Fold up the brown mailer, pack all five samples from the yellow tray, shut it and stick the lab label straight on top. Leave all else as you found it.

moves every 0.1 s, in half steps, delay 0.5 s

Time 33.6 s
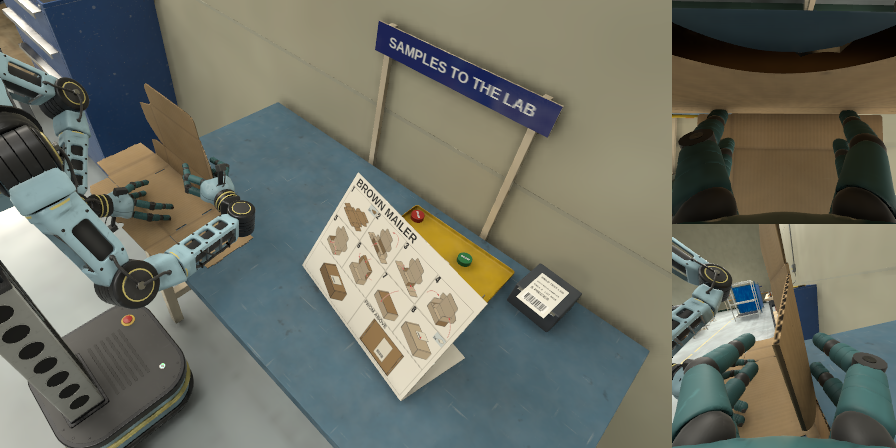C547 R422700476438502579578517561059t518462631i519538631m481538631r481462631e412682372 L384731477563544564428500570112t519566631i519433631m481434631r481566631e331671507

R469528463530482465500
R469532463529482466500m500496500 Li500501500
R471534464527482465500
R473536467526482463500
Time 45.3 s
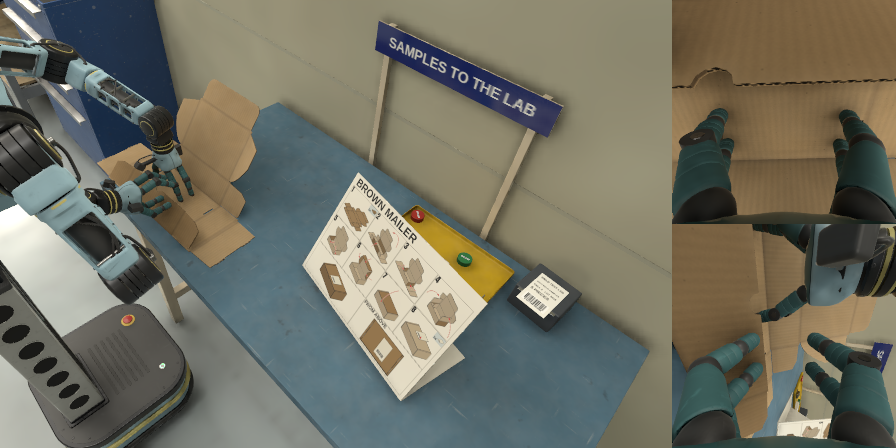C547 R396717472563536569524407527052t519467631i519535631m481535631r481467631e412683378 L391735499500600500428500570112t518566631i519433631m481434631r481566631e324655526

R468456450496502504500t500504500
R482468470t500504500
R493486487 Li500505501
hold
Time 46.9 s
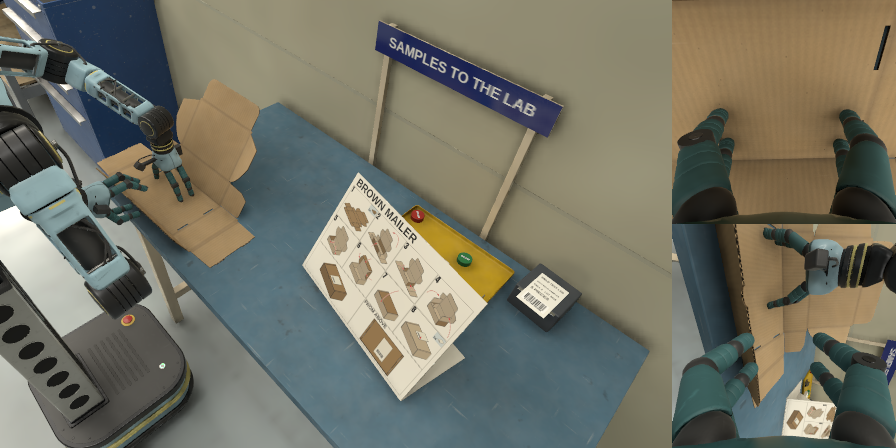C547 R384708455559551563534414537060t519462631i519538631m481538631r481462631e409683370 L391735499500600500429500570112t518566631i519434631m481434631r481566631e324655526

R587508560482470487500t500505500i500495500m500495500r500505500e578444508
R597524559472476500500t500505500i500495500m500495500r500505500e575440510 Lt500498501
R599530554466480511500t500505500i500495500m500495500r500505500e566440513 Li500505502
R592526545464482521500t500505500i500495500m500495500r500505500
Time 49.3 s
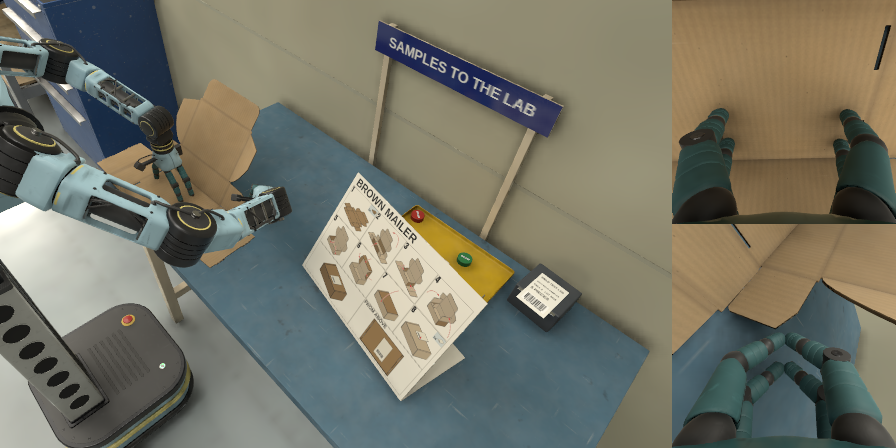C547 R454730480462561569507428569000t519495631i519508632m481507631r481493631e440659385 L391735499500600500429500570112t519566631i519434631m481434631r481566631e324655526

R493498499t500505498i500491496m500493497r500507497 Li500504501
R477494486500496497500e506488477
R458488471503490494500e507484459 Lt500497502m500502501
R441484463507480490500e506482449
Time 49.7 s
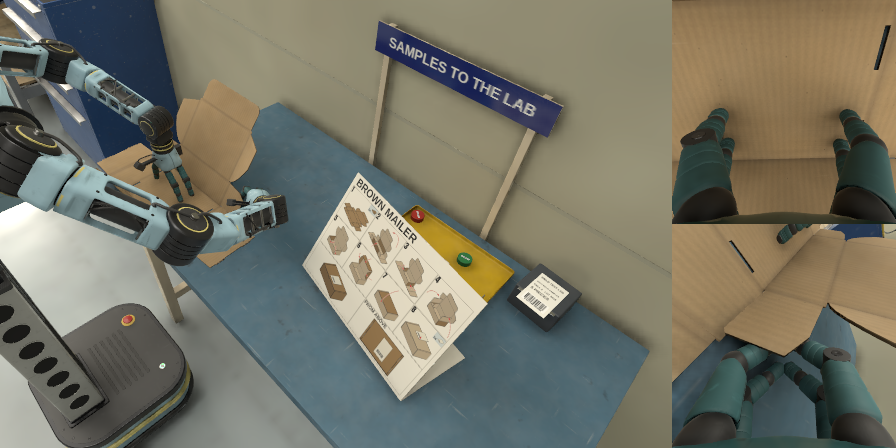C547 R450731481456557569508426567000t519495631i519507631m481506631r481494631e438662387 L391735499500600500429500570112t519566631i519434631m481434631r481566631e324655526

R434484461510474487500t500506497i500490496m500492496r500508496
R434486470513468485500t500506498i500491497r500508497
R437484478514464483500i500491496
R441484485516462482500t500505498i500492496m500493497r500507497 Lt500496501r500497502
R444484488517462480500t500506497i500490495m500492496r500509496
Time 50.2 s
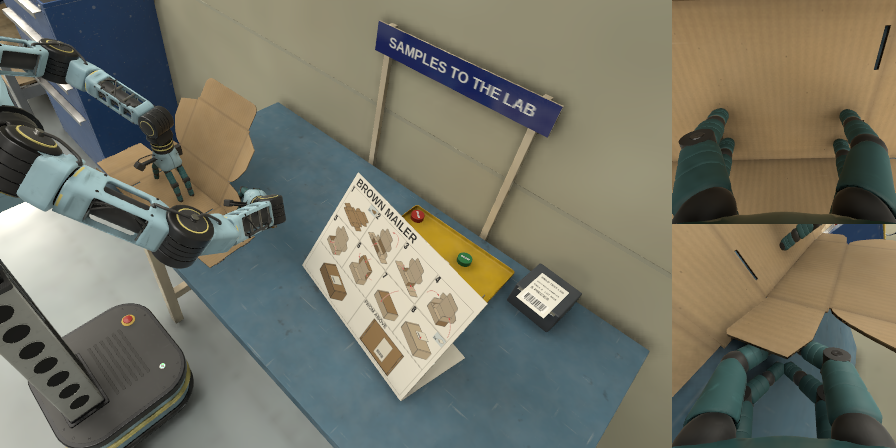C547 R446730478455558568504425566000t519495631i519507631m481506631r481494631e439659381 L391735499500600500429500570112t519566631i519434631m481434631r481566631e324655526

R449486494517462480500t500508496i500488494m500490495r500510495
R452488500517464483500i500487494m500488494r500512494
R453490510516468485500t500509496i500485493m500487494r500513494 Lt500497501
R452494519513474487500t500510495i500484492m500486493r500515493 Lr500497501
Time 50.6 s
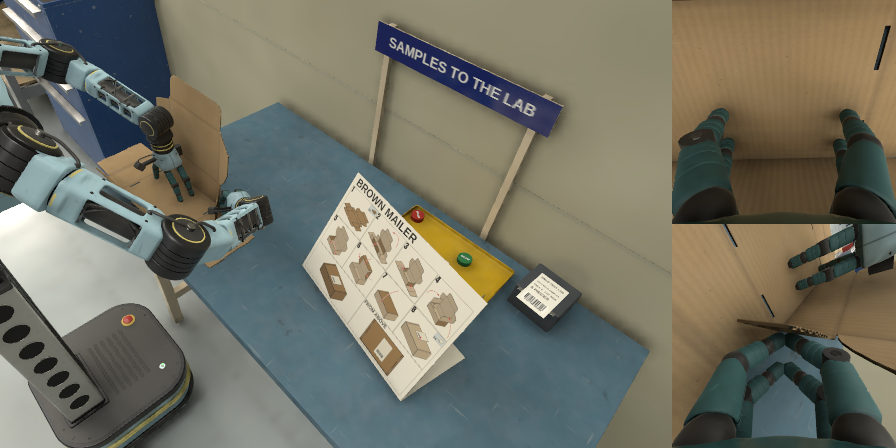C547 R435728473449558564485421560000t519495631i519507631m481506631r481494631e439658376 L391735499500600500429500570112t519566632i519434631m481434631r481566631e324655526

R449498534t500508496i500487494m500489494r500512494e500508528 Lm500502500
R447504546503492497500t500502499i500495498m500497499r500503498e500512540
R460514559i500496498m500498499 Lr500496500
R476518558 Lt499497501
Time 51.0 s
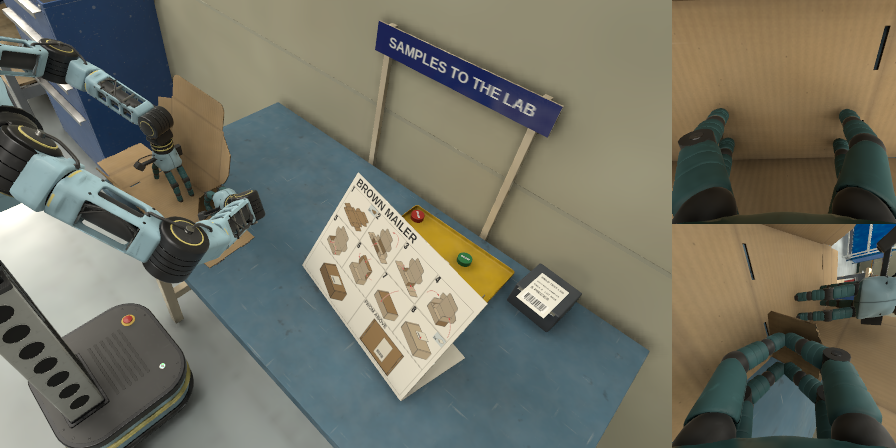C547 R427725472442558558465419546000t519496631i519507631m481506631r481494631e439658376 L391735499500600500429500570112t519566631i519434631m481434631r481566632e324655526

R493506518 Lm500502501
R507488468t500502499
R527480431i500496498m500497498r500503499
R547482420 Li500505502
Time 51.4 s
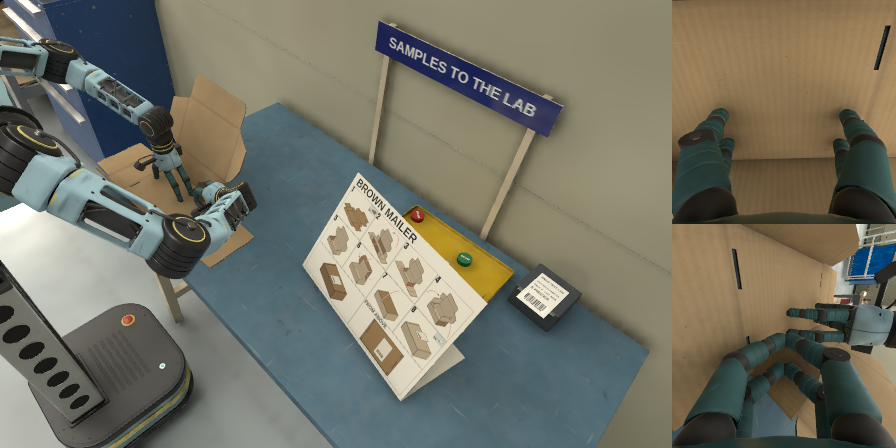C547 R418725477439558555457418539000t519495631i519507631m481506631r481493631e439660381 L391735499500600500429500570112t519566631i519434631m481434631r481566631e324655526

R560486424 Lr500497502
R561492425501498499500e503472452 Lt500497501m500503502
R539504417509496492500e499472442 Lr500497502
R509516404516492485500
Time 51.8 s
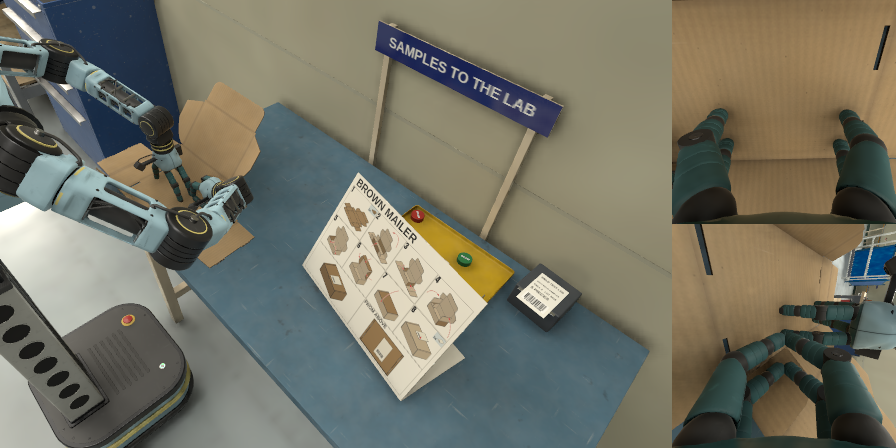C547 R418726479439558554457418539000t519495631i519507631m481506631r481494630e439660380 L391735499500600500429500570112t518566631i519433631m481433630r481566630e324655526

R478516392521488479500 Lt500497501
R465510388521482476500
R468510385517480475500
R475516384507478476500 Lm500503501
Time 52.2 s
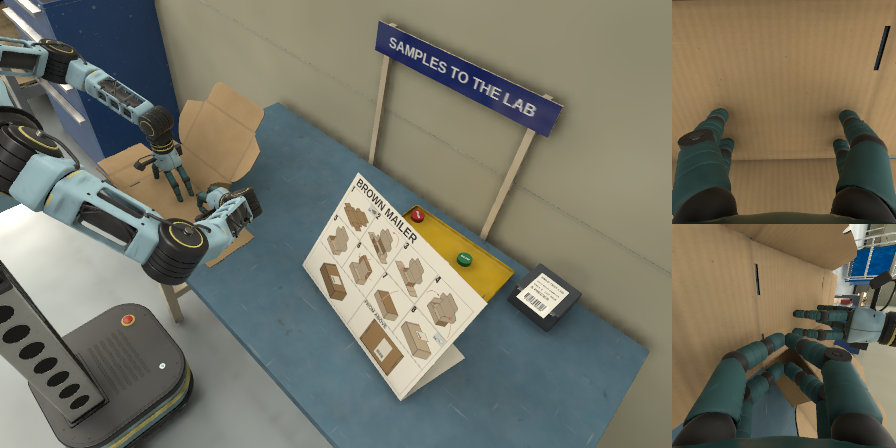C547 R427724466440558555456419538000t519495631i519508631m481507630r481493631e439655370 L391735499500600500429500570112t518566631i519434631m481434631r481566631e324655526

R468514385500476483500
R450510389493472493500t500502499
R424504403496470501500
R406502427501474504500
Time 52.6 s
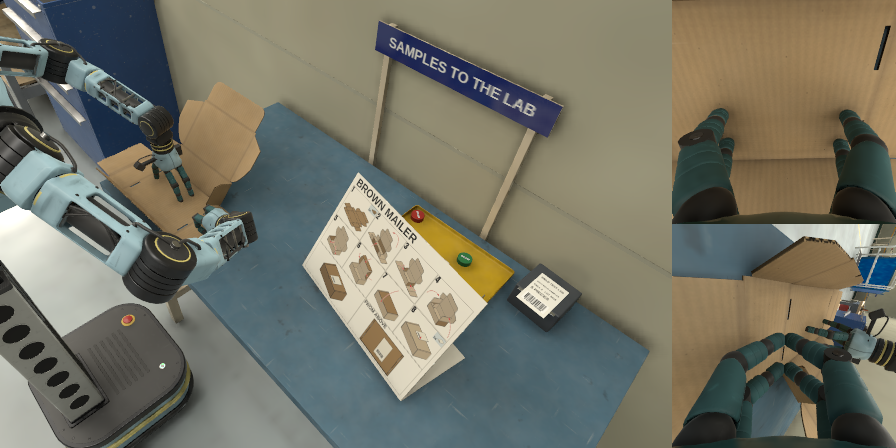C547 R425726448443559558444421525000t519495631i519508631m481507630r481493631e436648355 L391735499500600500429500570112t518566631i519434631m481434631r481566631e324655526

R405510478516488502500
R422516526525502497500
R463514556523506497500i500497498
R504504566513506499500e505534523 Lt501497501m500503500
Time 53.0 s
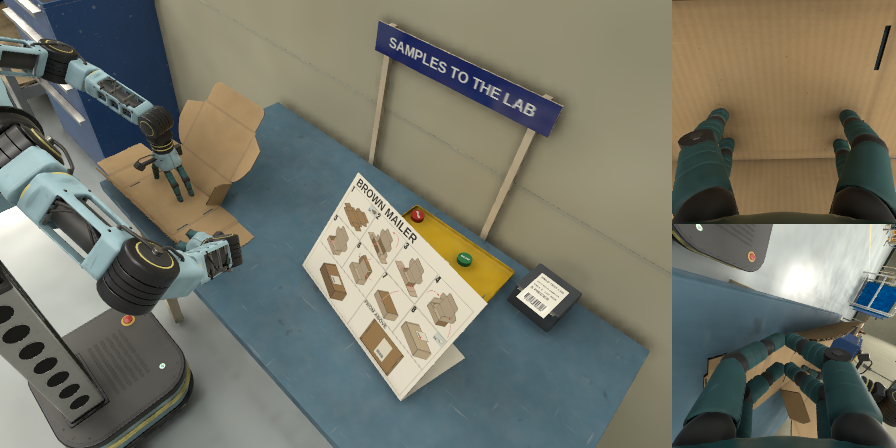C547 R419728428442564550434427516000t519495631i519507631m481507630r481493631e434640347 L391735499500600500429500570112t518566631i519434631m481434631r481566631e324655526

R529496567501504501500t500501499
R533492565496506504500
R524494547
R511496526497504503500t500502499 Lt500497502
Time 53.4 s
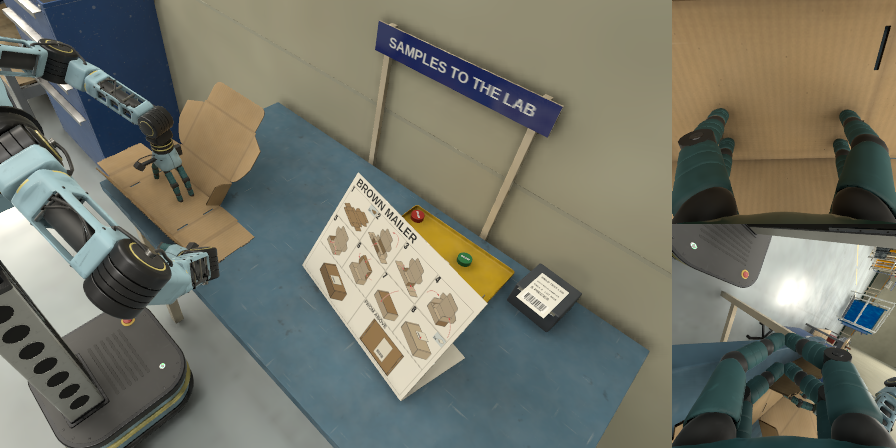C547 R404730425438559552433426505000t519495631i519507631m481507630r481493631e433642346 L391735499501600500429500570112t518566631i519434631m481434631r481566631e324655526

Lm500502502
hold
hold
R505498525493506504500
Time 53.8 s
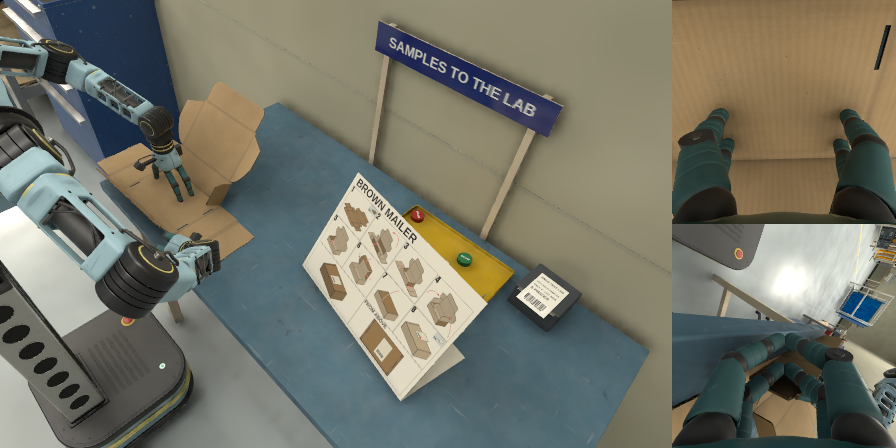C547 R408730436439558554434425506000t519494630i519508630m481507630r481493630e434647351 L391735499500600500429500570112t519566631i519434631m481434630r481566631e324655526

R514496551487510510500
R518492572482516515500 Lt499497501
R515490578479520518500i500496499 Li500504502
R508488574476524521500
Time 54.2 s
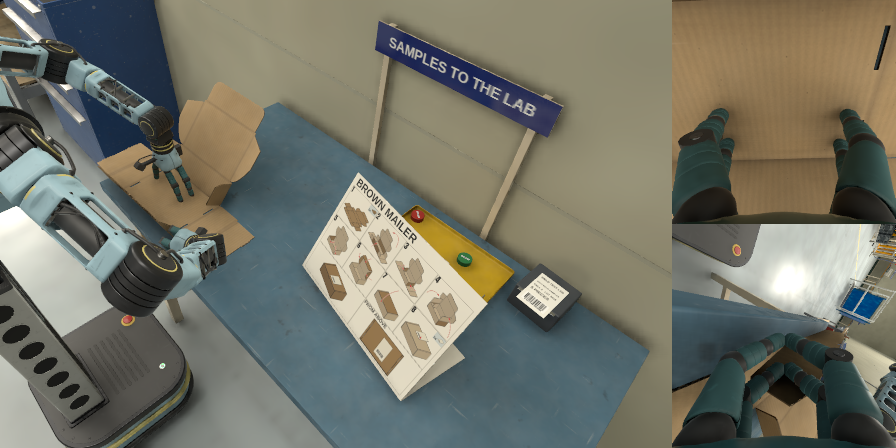C547 R409730438439557555435424507000t519494630i519508630m481507630r481493630e435647351 L391735499500600500429500570112t519566631i519434631m481434631r481566631e324655526

R500490568476524521500
R488494562479522518500
R476498558483516514500
R460500553489510508500 Lm500503500r500496501
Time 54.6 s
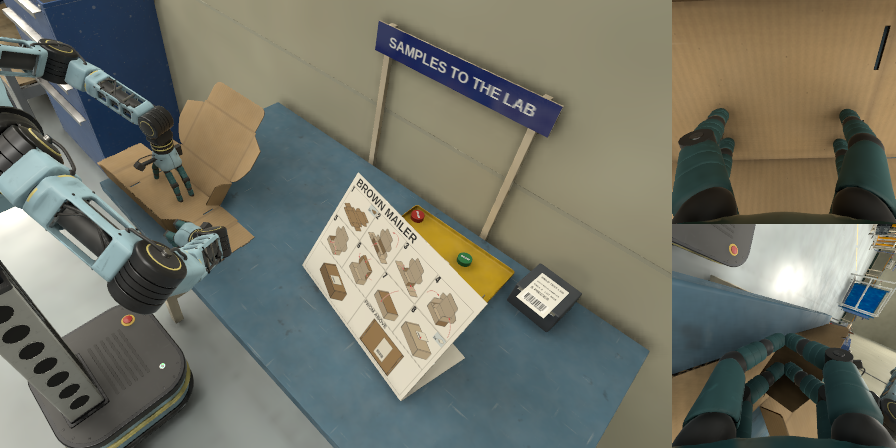C547 R411729445439557554441421516000t519494630i519508630m481506630r481493630e436651357 L391735499500600500429500570112t519566631i519434631m481434631r481566631e324655526

R446502548e504516535 Lt500497500
R433508529e500514525
R439512512t500502499e498510513
R480504500i500498498e499502501
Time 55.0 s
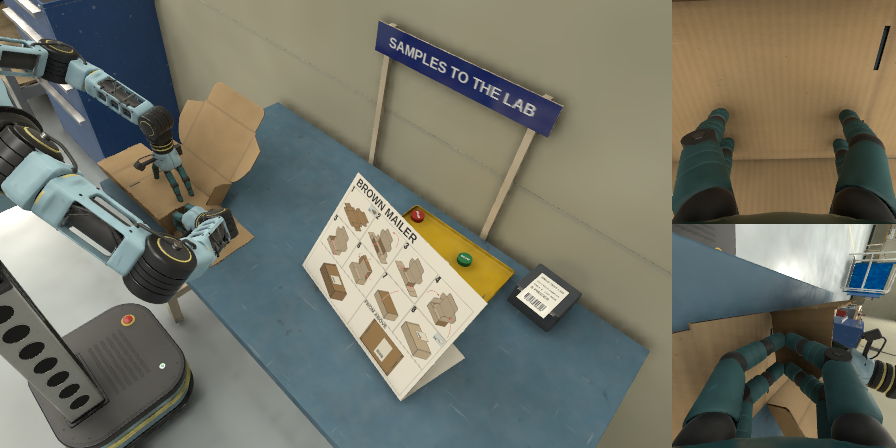C547 R411728457439557554454418534000t519494630i519507630m481506630r481493631e437655364 L391735499500600500429500570112t518566631i519434631m481434631r481566631e324655526

R534492495e503492494
R574486481e504482484 Lt500498502m500503502
R585490464i500497499e503478475 Li500505501
R582492450e503476469
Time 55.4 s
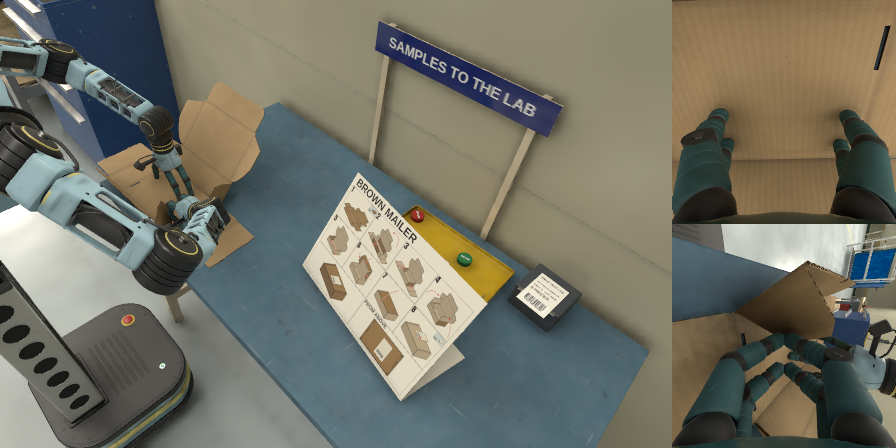C547 R403728464439558554457418539000t519494630i519507631m481506630r481493631e438658369 L391735499500600500429500570112t518566631i519434631m481434630r481566631e324655526

R581492445t500501500m500497499 Lr500497502
R585488444494500494500t500493501i500505501m500506501r500495500
R589486446490500487500t500477502i500521502m500521502r500479502 Lt500497501m500502501
R592484446485500482500t500471501i500531501m500531501r500469501 Lr500496502
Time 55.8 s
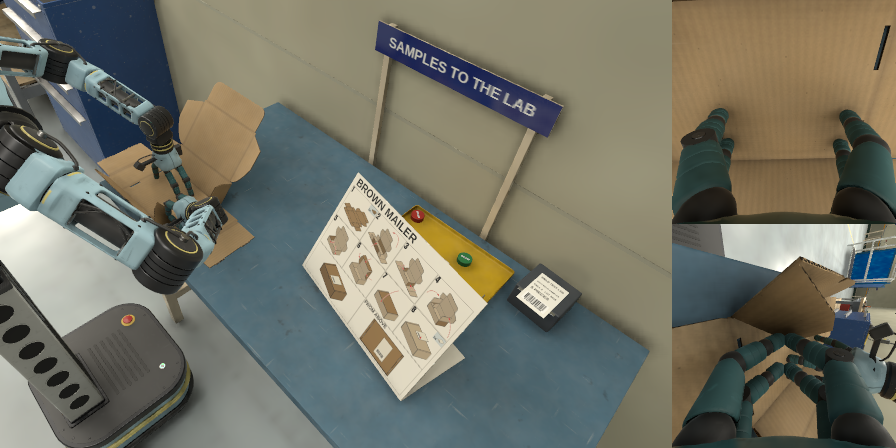C547 R408727462439558554457418539000t519494630i519508630m481507630r481493631e438655367 L391735499500600500429500570112t519566631i519434631m481434631r481566631e324655526

R594484444483500480500t500474500i500527500m500526500r500473500
R594484444482500481500t500486499i500516499r500484499
R589484448483500483500i500506499 Lt500497501i500504502
R561488462487500487500 Lr500496501
